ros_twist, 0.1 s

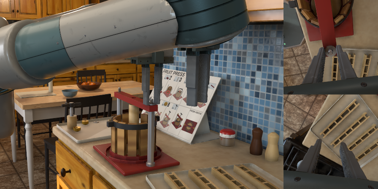R 503 -347 287, 0 0 -100, 92 39 0, 44. L 545 -83 232, 0 0 -100, 100 -7 0, 27. Base. Camera -26 -955 443, 51 84 -18, 85 -52 1

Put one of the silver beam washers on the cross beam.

right_twist: {linear: {x: 0.000, y: 0.000, z: 0.000}, angular: {x: 0.00, y: 0.00, z: 0.00}}
right_gripper: {position: 0.044}
left_twist: {linear: {x: -0.005, y: 0.000, z: -0.001}, angular: {x: 0.00, y: 0.00, z: 0.00}}
left_gripper: {position: 0.042}
cmd_vel: {linear: {x: 0.000, y: 0.000}, angular: {z: 0.00}}
